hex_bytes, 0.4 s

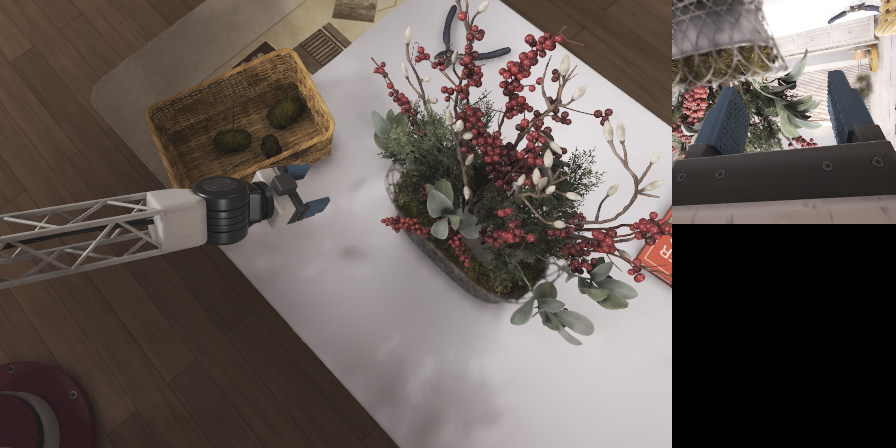R -98 947 404, 75 52 41, -49 1 87, 68. Camera 1124, -5 94 33, 100 5 0

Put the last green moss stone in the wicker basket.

82F5FD99187263483E461
